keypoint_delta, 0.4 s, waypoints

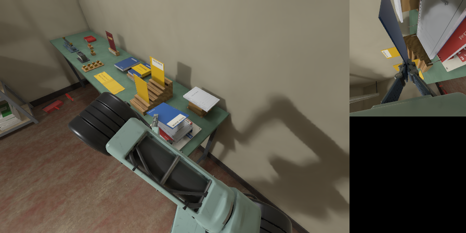R -106 599 494, -1 18 98, 1 98 -18, 1. Base. Head 16 50. Camera 758, 0 77 64, 100 0 0

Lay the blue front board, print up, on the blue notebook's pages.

R523523500517492501513484504 B500500500 E500500
